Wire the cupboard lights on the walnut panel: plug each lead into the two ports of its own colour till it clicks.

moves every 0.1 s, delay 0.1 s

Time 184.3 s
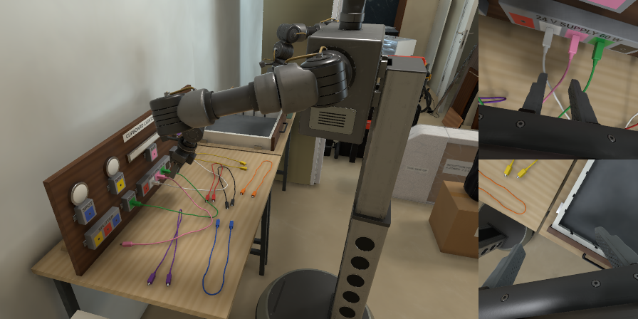C529 R538623616477597489455500589100e610553643 L439662501458590511524499597032e456577439

L514504431499493499500e518543434
L502505429499492500500e515521434
L492505430500492500500e510490438
L481505434500492500500e511482440
L471505439500492499500e517490444
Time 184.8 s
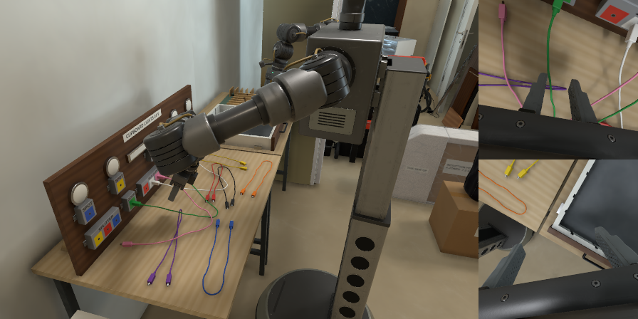C529 R537623616477597489455499589100e610553643 L441663467457590506512500599032e460585408

L460504444500492499500
L454505450500493500500
L454512461500495500500
L461519473500496500500
L475522486
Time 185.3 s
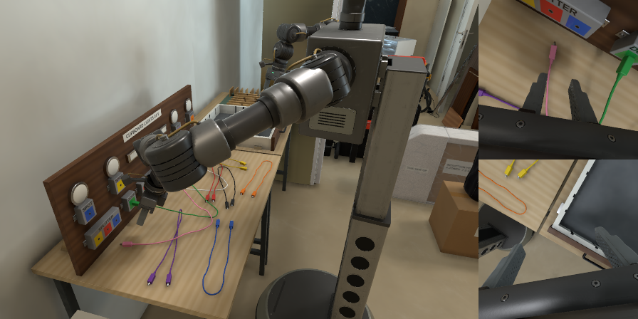C529 R538623616477597489455499589100e610553643 L419668442458591500500500600032e467581387

L487520496
L497513501
hold
hold
hold
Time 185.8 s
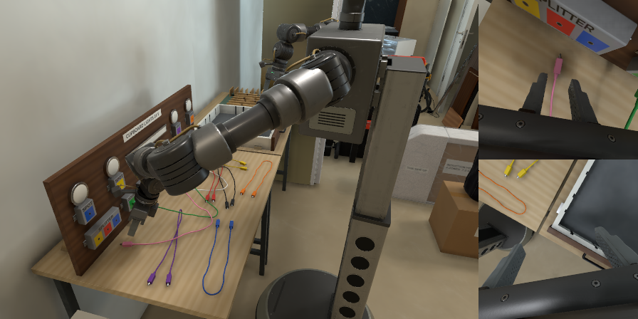C529 R538623616477597489455499589100e610553643 L414674440458591500499500600032e467584388

L500500500
L498503500
L496509500
L494516500499500500500
L491521500
L490523500e498509511
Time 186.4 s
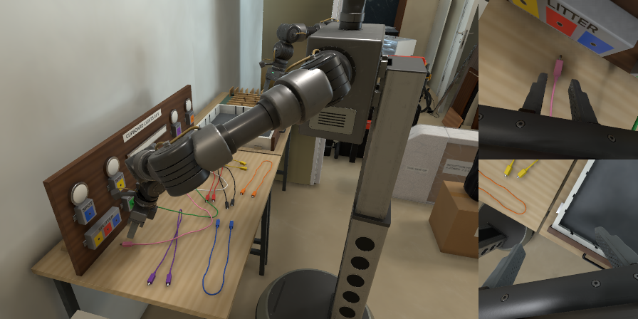C529 R538623616477597489455499589100e610553643 L412678440458591499499500600032e467586390

L491522500e498508511
L492518500
L494515500
L496510499
L498505499
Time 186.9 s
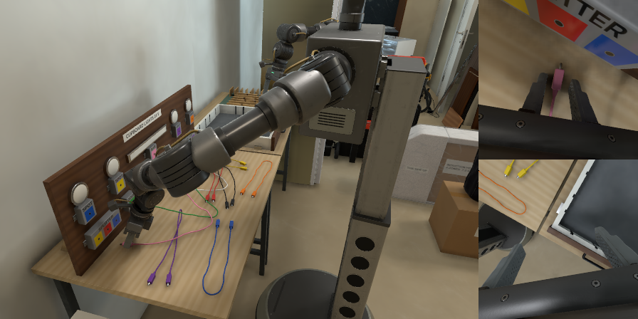C529 R538623616477597489455499589100e610553643 L408688440458591499499501600032e467591396

hold
hold
L500500500500500501468
hold
hold
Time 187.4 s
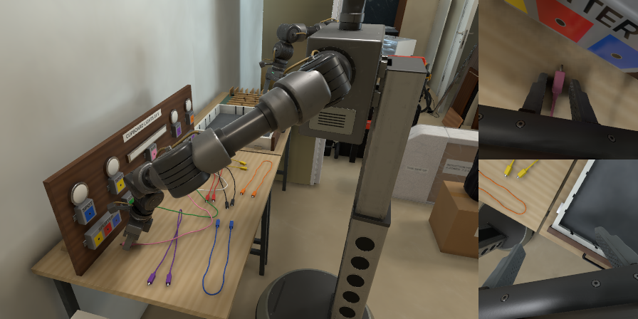C529 R538623616477597489455499589100e610553643 L407689440457590499499500600032e467592397

hold
hold
hold
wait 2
Le502503499
L500500501e507511497
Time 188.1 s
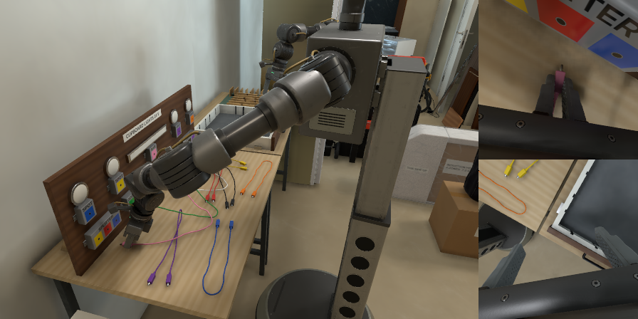C529 R538623616477597489455499589100e610553643 L407689440457590499499500600012e467592396

Le512518495
Le514520495
Le514520496
Le515520497
Le515521499
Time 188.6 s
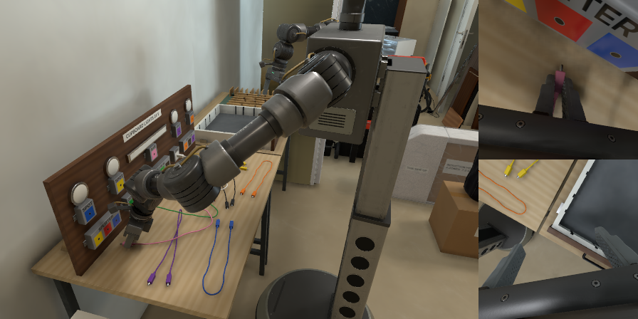C529 R538623616477597489455499589100e610553643 L407690440457590499499500600012e472600395

Le516521500
L500500499500500500500e515521502
L500500500e516521504
Le516521505
Le516521506
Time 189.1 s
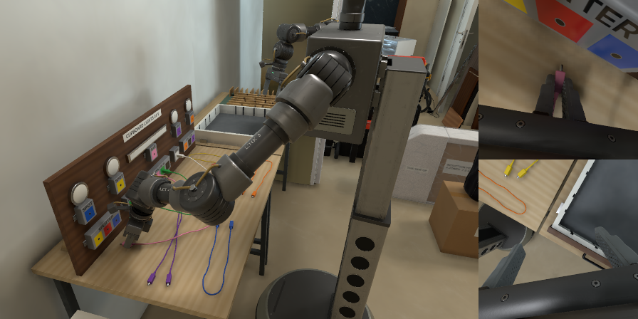C529 R538623616477597489455499589100e610553643 L407689440457590499499500600012e480611395

Le516521507
Le516520509
Le517520511
Le517520513
Le517519514
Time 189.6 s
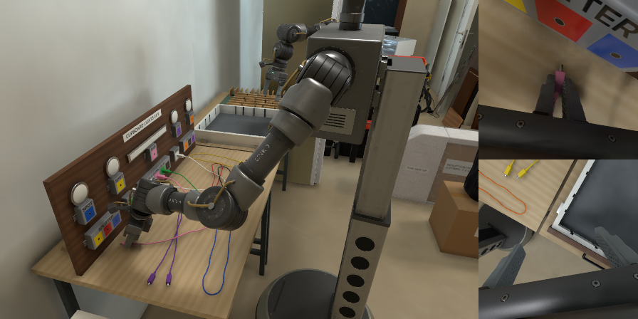C529 R538623616477597489455499589100e610553643 L407689440457590499499500600012e488621399

Le517518515
Le516517516
Le515516517
Le514515518
Le514513518
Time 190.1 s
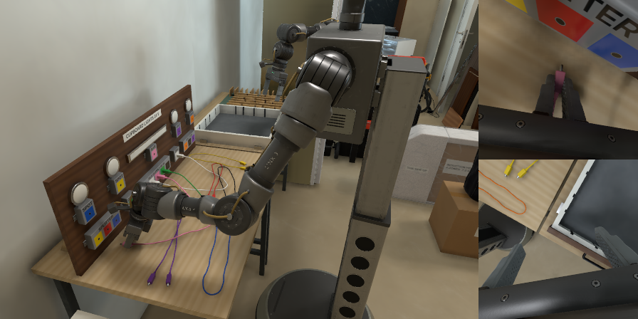C529 R538623616477597489455499589100e610553643 L407689440457590500499500600012e497630407

Le513512519
Le512510519
Le511509519
Le509508519
Le508507519
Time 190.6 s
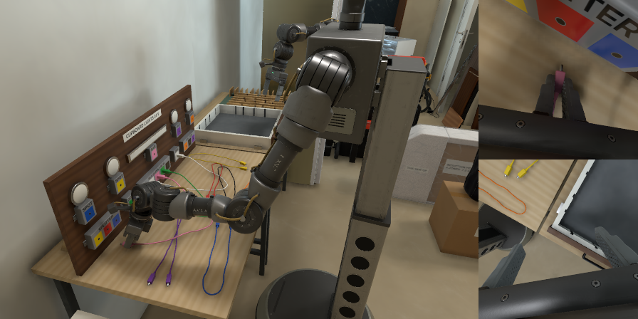C529 R538623616477597489455499589100e610553643 L407690440457590500499500600012e504636416

L501497500e507506517
L504491500e507505510
L508482499
L513471500
L517461501
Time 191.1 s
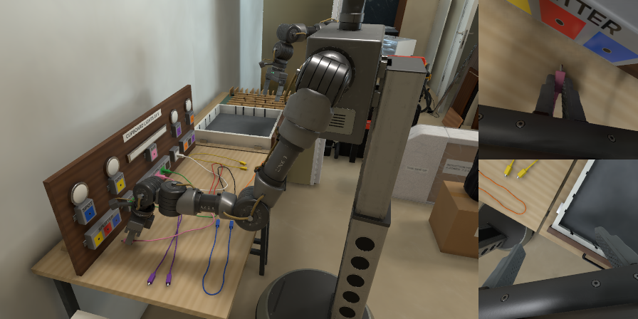C529 R537623616477597489455499589100e610553643 L410685440457590499499500600012e508639423

L519451503
L524449508500501499500
L534457520500503500500
L543467532500505500500
L544473541500506500500
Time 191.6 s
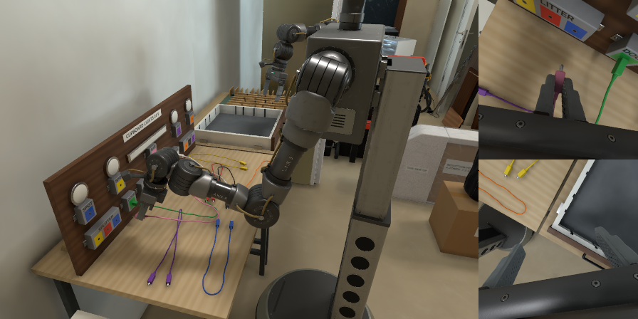C529 R537623616477597489455499589100e610553643 L423662445457590501502500600012e515642430

L540474546500506500500
L534475551500507500500
L527476555500507500500
L519476560500507500500
L511478562500508500500
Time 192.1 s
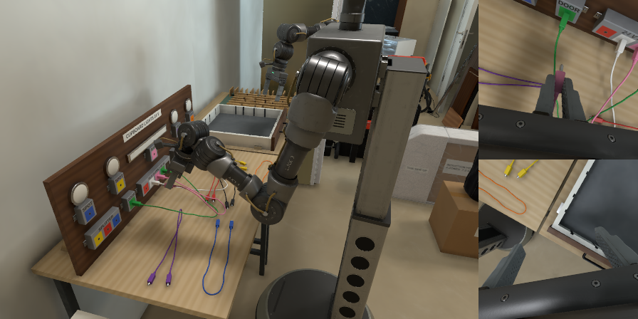C529 R538623616477597489455499589100e610553643 L442649470456590505513501599012e522644435

L502481564501508500500
L494483565501507500500
L484487561500506500500
L477494553500506500500
L470504537
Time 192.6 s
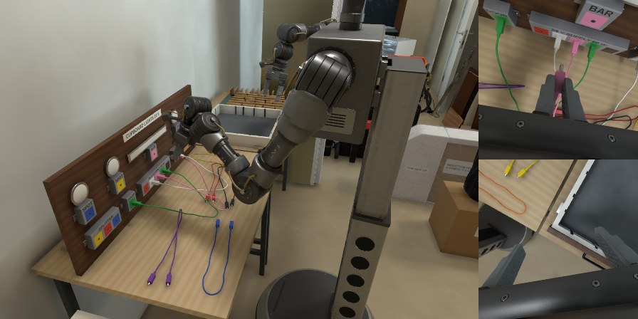C529 R538623616477597489455499589100e610553643 L440640501457590510524501597012e509637450

L469511522501502501500
L473513510
L481510505
L490505502
hold
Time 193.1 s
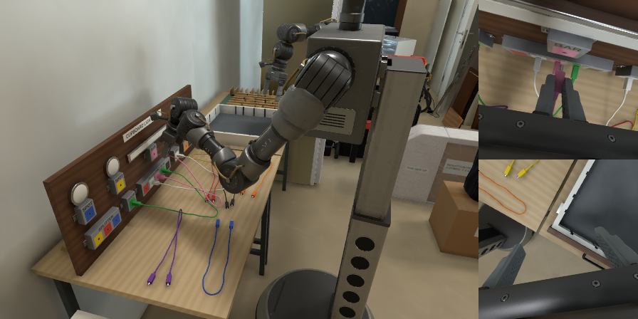C529 R537623616477597489455499589100e610553643 L428645511457590512527500596012e499631454

hold
hold
L498501499
L495501500
L491500501
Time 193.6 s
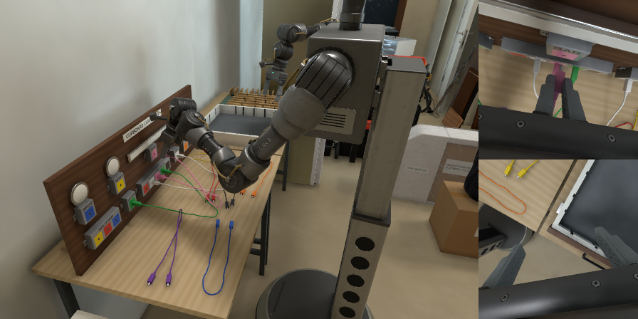C529 R538623616477597489455499589100e610553643 L427645511457589512527500596012e498631454

L489500503
L489500503
L489500502
L486500503501500500500
L484501503
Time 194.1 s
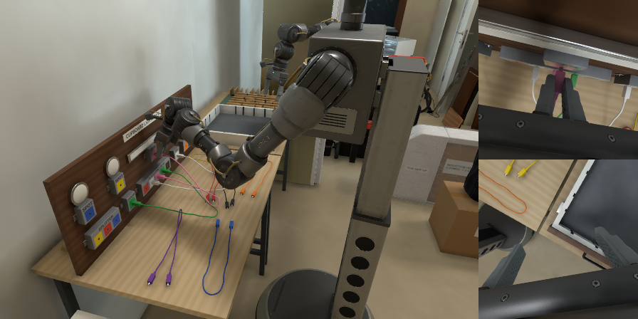C529 R538623616477597489455499589100e610553643 L423645512458590512527501596012e495628455

L485501503
hold
hold
hold
L493501501
L497501500
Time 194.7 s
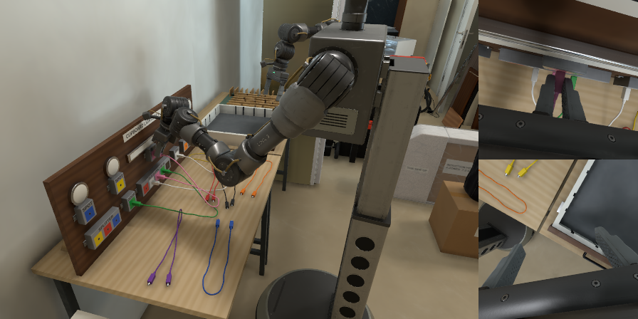C529 R539623616477597489455499589100e610553643 L422645512459590511527500596012e494627457

L500501499
L501501499
L502501499
hold
hold
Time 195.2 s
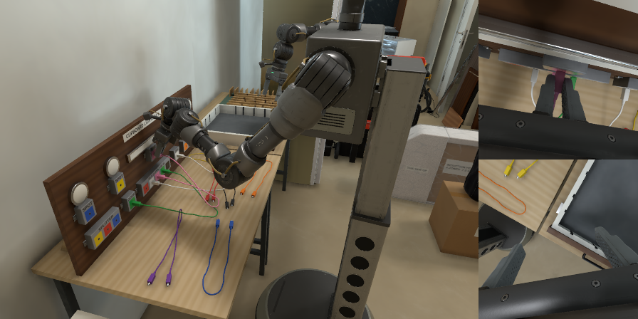C529 R537623616477597489455499589100e610553643 L422645512457589512527500596012e495628456

L500500500500500500500
hold
hold
hold
L501500499500500500520
hold
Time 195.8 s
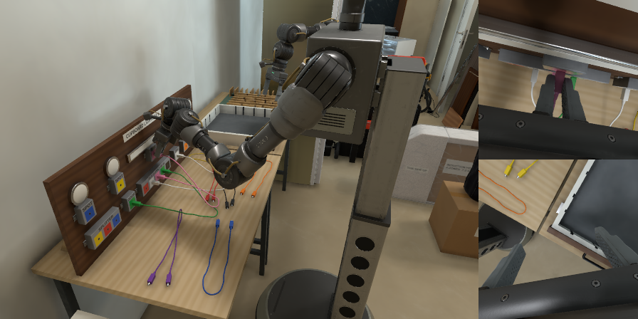C529 R538623616477597489455499589100e610553643 L422645512457589512527500596012e495628456

hold
hold
hold
L505498499
L511495497500500502500
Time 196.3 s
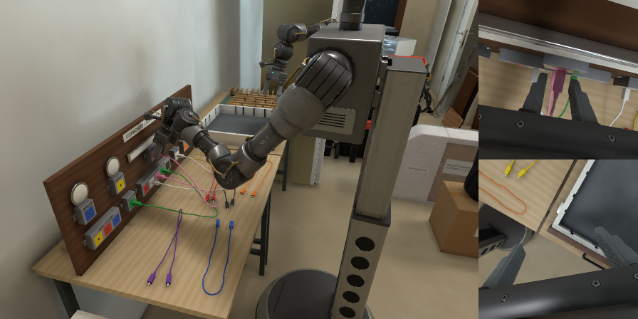C529 R538623616477597489455499589100e610553643 L422645512457589512527500596032e495628455

L520489493501500504500
L527484489502500506500
L532481483502500509500
L532480477502500511500
L528482474503500511500
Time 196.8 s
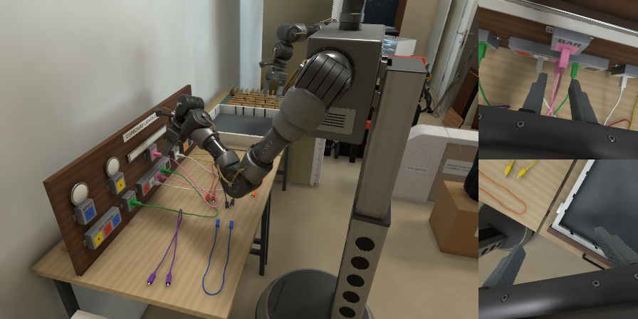C529 R538623616477597489455499589100e610553643 L433639507449585514527500596032e502634449

L524484474503500510500
L518488479502500508500
L512491485501500506500
L507495492
hold
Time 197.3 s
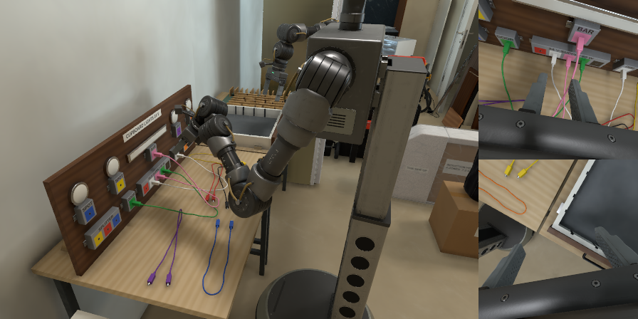C529 R538623616477597489455499589100e610553643 L444631496436575518527500596032e507639433

hold
hold
hold
hold
hold
B500500503
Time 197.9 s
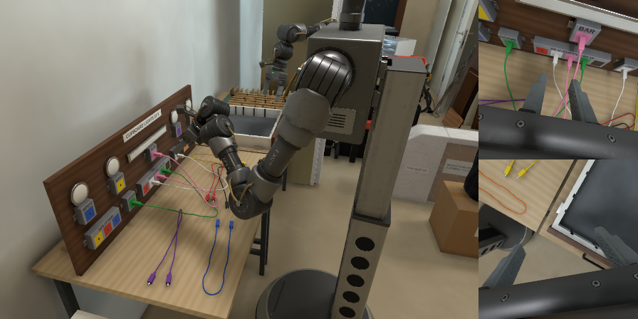C529 R538623616477597489455499589100e610553643 L445631495436575518527500596032e507639432

B501500511
B501500521
B500500531
R498500498 L499501498 B499500539
B500500547
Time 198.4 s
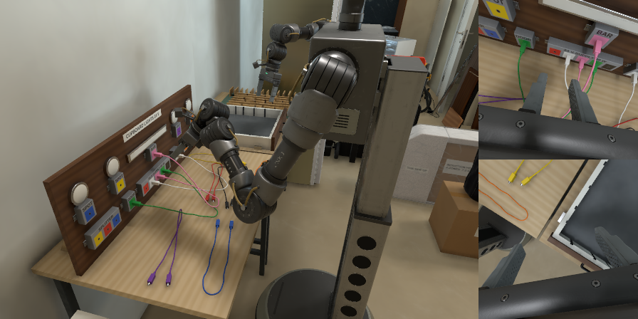C529 R528623612478597487449500586100e601553644 L444631485435575513520500598032e510639428

B500500554
L500500499 B500500562
R499500500 B500500567
R499499499 B500500573
B500500576
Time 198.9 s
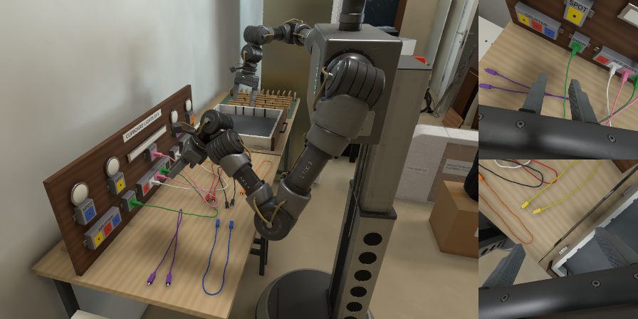C529 R500623595481597483431500572100e566553643 L447631452433575498498500600032e523639412

B500500579
L501499499 B500500581
B500500581
R500500500 B500500581
B500500579
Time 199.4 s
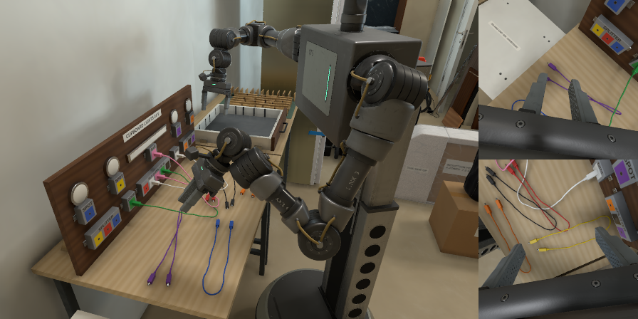C529 R470623563487597478412500548100e519553629 L463631411437575479468500595032e547639396

B500500577
L500500500 B500500573
B500500569
B500500563
R501500501 B500500557
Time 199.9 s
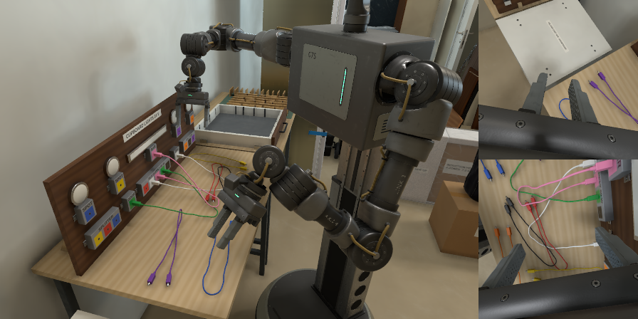C529 R453623527494597476403500523100e481553603 L487631379445575462444500583032e573639388

B500500550
B500500541
L500499501 B500500532
R500500502 B500500523
L499500501 B500500514
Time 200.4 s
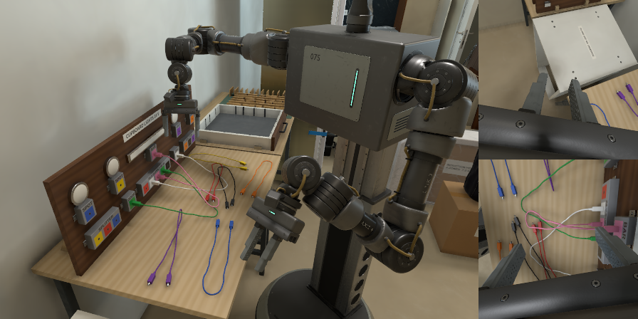C529 R447623505498597475400499507100e461553582 L505631364452575454431500572032e590639386

R500500502 L499500501
hold
hold
hold
L500500500
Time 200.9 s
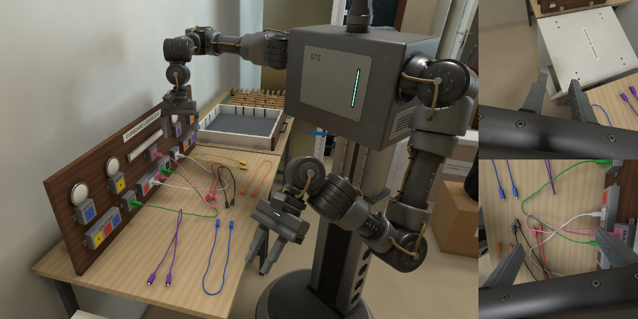C529 R447623503498597475400499505100e459553580 L507631363453575453430500571032e592639386

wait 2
R501501501500500500492
R504505503499501500500
R509511507498501500473
R517521513496502500500
R523529518493503500468
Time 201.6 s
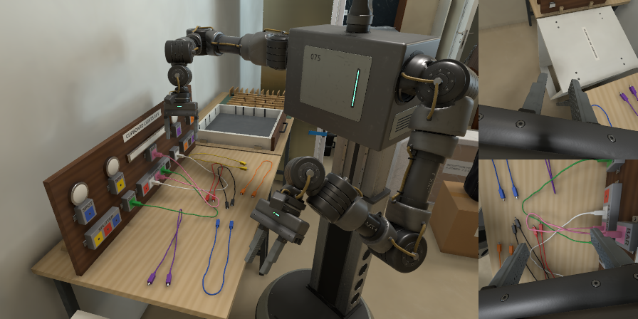C529 R448626504498596474400499506080e461554582 L506631363453575453430500571032e592639386

R530538523492504500500
R532543525491504500472
R530546521493504500500
R525548515495504501490
R517548506499503501500
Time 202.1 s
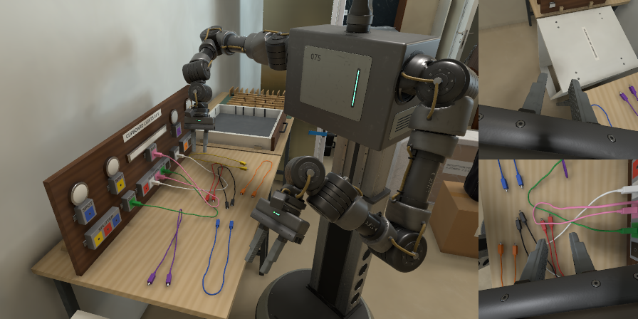C529 R463645514496592462401500512031e475555596 L507631363453575453430500571032e592639386

R511548499501503500495
R507545494503502499500
R505541494503502499500
R504532494503502500500
R504522496e488513483
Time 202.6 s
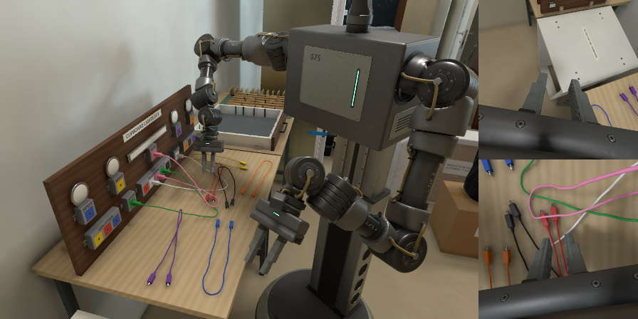C529 R468669514494593464401500517019e468564589 L506631363453575453430500571032e592639386

R502510498e493504491
R500503499e498502496
hold
hold
hold
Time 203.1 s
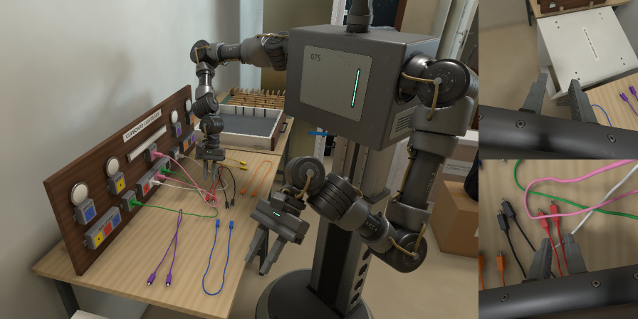C529 R469675513493594466402500518019e465568585 L506631363453575453430500571032e592639386

hold
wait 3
R499505498
R498512495499500500500
R498518493498500500500
R498521492498500500500
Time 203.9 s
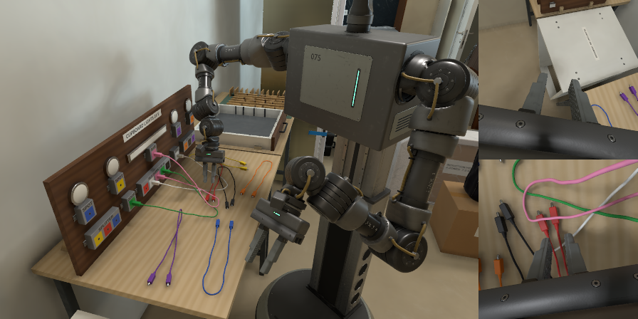C529 R469678512494593465402500518019e464569584 L506631363453575453430500571032e592639386

R497520488498500500500
R497518485
R498514484
R498510485
R498507487
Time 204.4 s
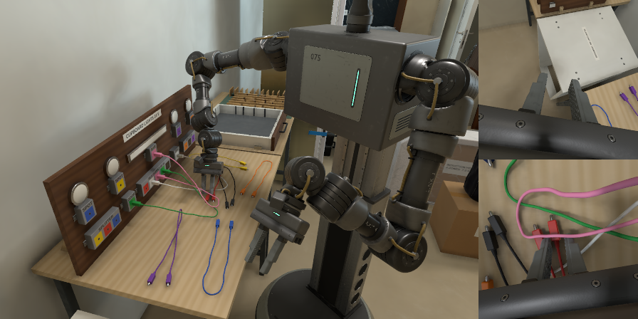C529 R467687505494593463402500518019e461577577 L506631363453575453430500571032e592639386

R498506489
R499506492499500501500
hold
R498506496
hold
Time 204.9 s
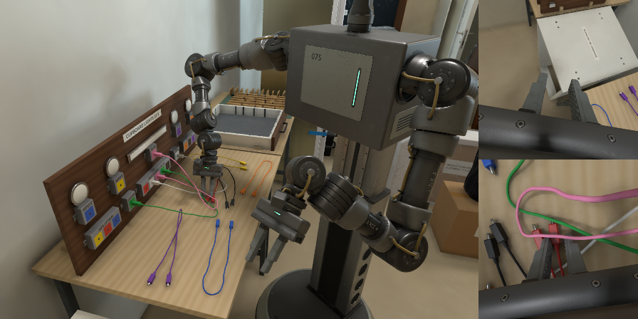C529 R467687503494592462402501518019e460579574 L507631363453574453430500571032e592639386

hold
hold
R498509496
R498511496500500501480
hold
R498511496
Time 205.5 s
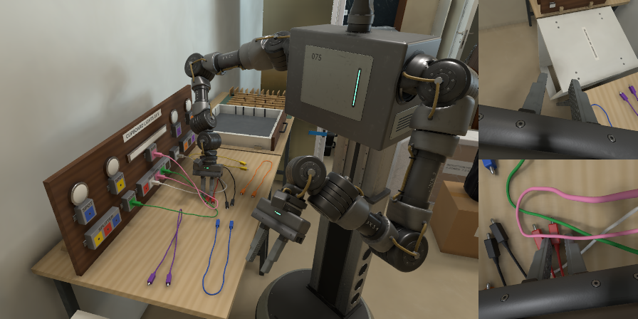C529 R467687503494592462402501517019e460579574 L507631363452574453430500571032e592639386

hold
hold
hold
hold
hold
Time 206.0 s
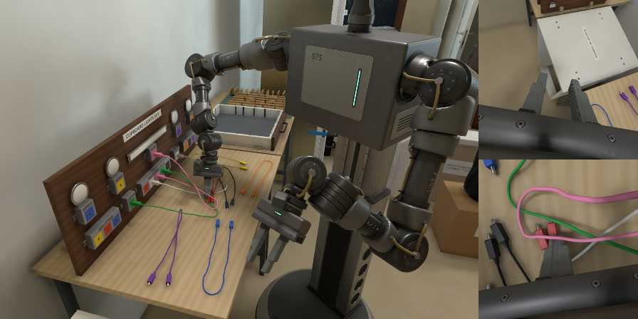C529 R468687503494592462402500517000e460579574 L507631363453574453430500571032e592639386

R498501499500500500500
hold
hold
R499502499500500500500
hold
R500501500
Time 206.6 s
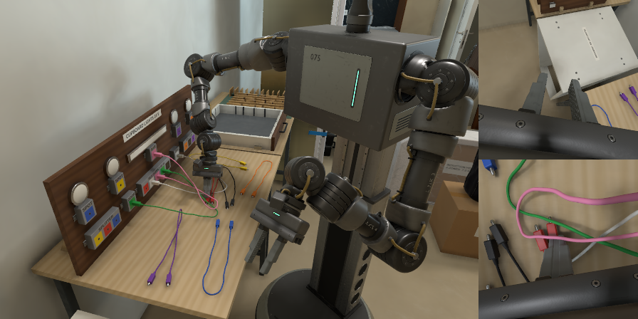C529 R467687502494592462401501517000e460579574 L507631363453575453430500571032e592639386

R500500500
hold
hold
hold
R500500500500500500520
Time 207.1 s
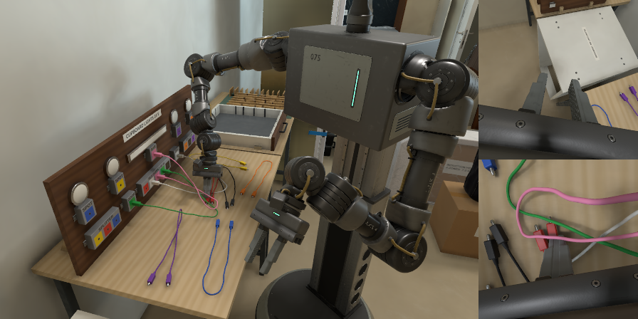C529 R467687502494592462401501517000e460579574 L506631363453575453430500571032e592639386

hold
hold
hold
hold
hold
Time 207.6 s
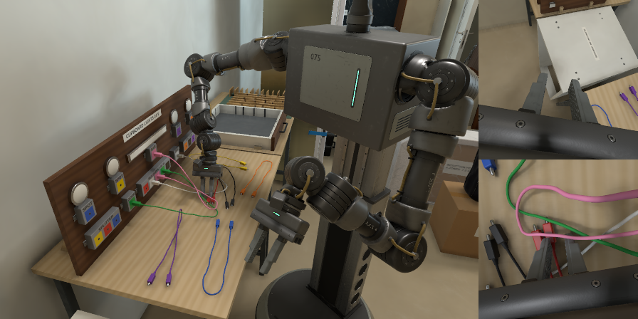C529 R467687502494592462402501517020e460579574 L506631363453575453430500571032e592639386

R500499501500500500503
R500496503500501501500
R500489506500501501506
R502477510
R502469513500500500503
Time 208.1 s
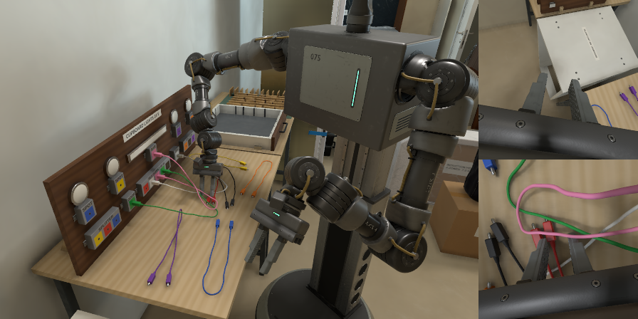C529 R467685504493592462402500518029e461578576 L506631363453575453430500571032e592639386

R502471511
R502480508
R501490504
hold
hold
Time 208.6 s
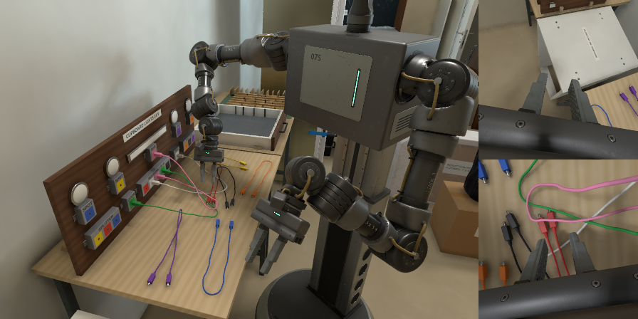C529 R468674508493592462402500518032e464569584 L507631363453575453430500571032e592639386

hold
R501501507502500500497
R503502515503499500493
R505502524505499499500
R506503530506499499495
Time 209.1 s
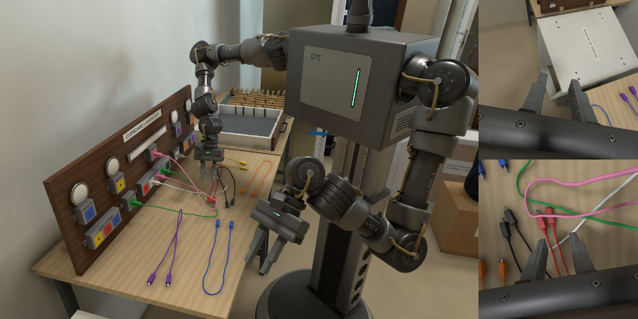C529 R468674511493593464402500518025e465568585 L506631363453575453430500571032e592639386

R506503533507499499500
R506503532507499499500
R505502527506499499500
R504502520504500499500
R503501512
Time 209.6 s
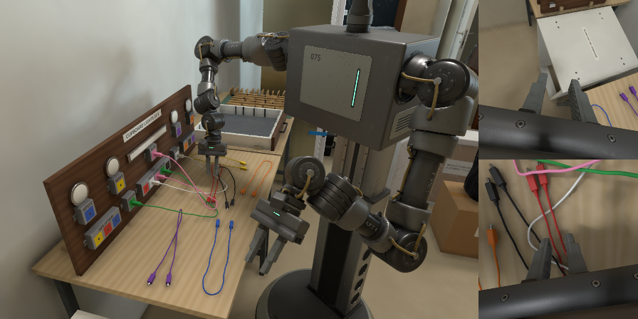C529 R472675526496596474401500516020e470565591 L506631363453575453430500571032e592639386

R501501504501500500497
hold
hold
hold
hold
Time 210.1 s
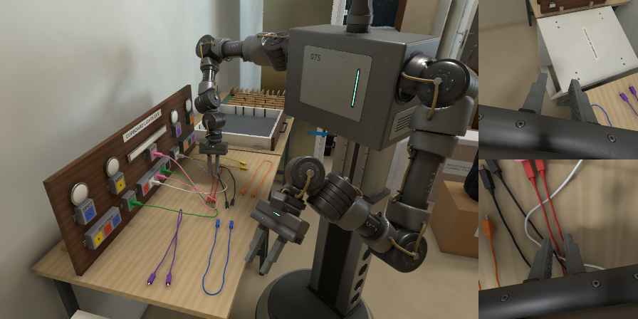C529 R472676529496597476401500516017e471564592 L506631363453575453430500571032e592639386

hold
R499506498500497500500
R498514495500495500500
R498521494500494500500
R498525495500495500500
R498524496500496500500
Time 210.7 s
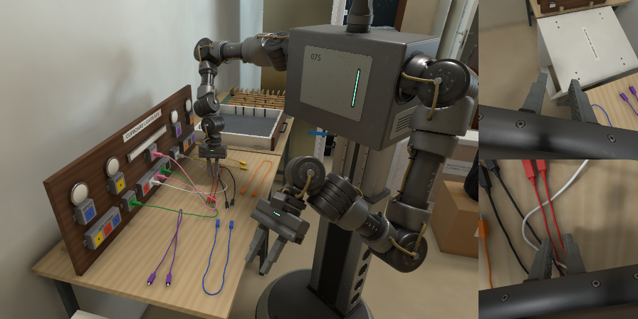C529 R472681528498597476401500510017e468567588 L506631363453575453430500571032e592639386

R499520498
R500511500
hold
hold
R500499499500500500482
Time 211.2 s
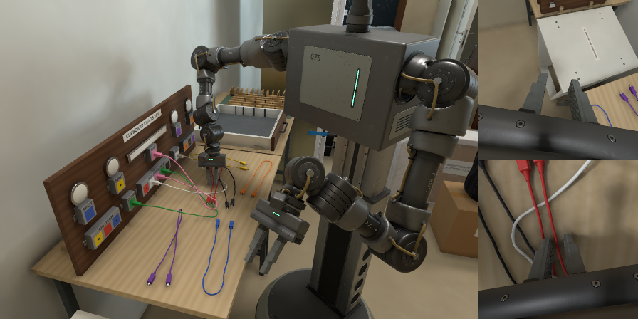C529 R471689527499597476400500507017e466573584 L506631363453575453430500571032e592639386

hold
hold
R500500500
hold
hold
